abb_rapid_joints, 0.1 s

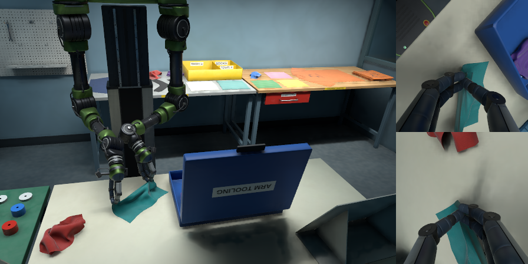R joints -25 -9 93 -30 -28 -159, 513 -89 51, 38 -10 -92, -89 -33 -33, 0, tips 0 -5 145, 12 2 146, -12 2 147. L joints -52 -9 94 -59 -89 -84, 383 62 51, 25 20 -95, 72 62 32, 0, tips 0 5 145, 12 -4 146, -12 -4 147. Torso joints 743. Base. Camera 1540 7 864, -87 21 -44, 22 98 3
T_ROB_R: MoveAbsJ [-24.6,-9.1,92.9,-30.1,-27.6,-159.1], vmax, fine, tool0;
T_ROB_R: g_MoveTo 0.0;
T_ROB_R: Set_thumb [0.0,-4.9,144.6];
T_ROB_R: Set_index [11.5,2.3,146.5];
T_ROB_R: Set_middle [-11.5,2.0,147.1];
T_ROB_L: MoveAbsJ [-51.7,-9.1,94.1,-58.5,-88.9,-84.2], vmax, fine, tool0;
T_ROB_L: g_MoveTo 0.0;
T_ROB_L: Set_thumb [0.0,5.1,144.8];
T_ROB_L: Set_index [11.5,-3.7,145.8];
T_ROB_L: Set_middle [-11.5,-4.3,146.9];
Set_torso [743.0];
Set_base [0.0,0.0,0.0];

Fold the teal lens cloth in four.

T_ROB_R: MoveAbsJ [-23.3,-12.0,92.3,-32.5,-23.5,-156.8], vmax, fine, tool0;
T_ROB_R: Set_thumb [0.0,24.8,125.2];
T_ROB_R: Set_index [11.5,-22.0,132.2];
T_ROB_R: Set_middle [-11.5,-23.5,131.7];
T_ROB_L: MoveAbsJ [-56.1,-8.4,90.0,-58.9,-91.2,-79.3], vmax, fine, tool0;
T_ROB_L: Set_thumb [0.0,-24.2,125.2];
T_ROB_L: Set_index [11.5,18.6,132.5];
T_ROB_L: Set_middle [-11.5,20.9,131.7];
Set_base [0.0,-0.1,0.0];
